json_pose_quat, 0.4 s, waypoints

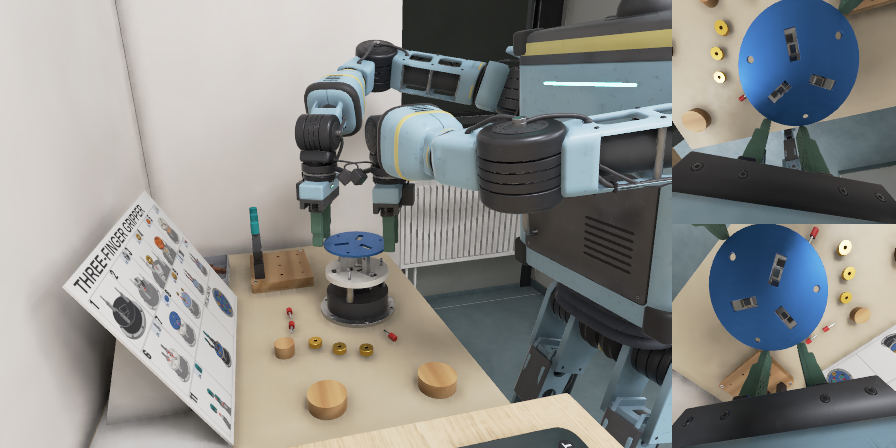R 459 -253 157, 2 -1 -100, 55 84 0, 37. L 339 -177 156, -2 1 -100, -53 -85 1, 37. Base. Camera 663 553 473, -26 -91 -33, -96 29 -4
{"right": {"position": [0.459, -0.253, 0.157], "rotation": [0.009, 0.286, 0.958, -0.002], "gripper": 0.037}, "left": {"position": [0.339, -0.177, 0.156], "rotation": [0.000, 0.961, -0.276, -0.012], "gripper": 0.037}, "base": [0.000, 0.000, 0.000]}

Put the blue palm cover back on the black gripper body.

{"right": {"position": [0.454, -0.249, 0.148], "rotation": [0.000, 0.291, 0.957, 0.001], "gripper": 0.036}, "left": {"position": [0.341, -0.180, 0.147], "rotation": [0.003, 0.959, -0.285, -0.003], "gripper": 0.036}}
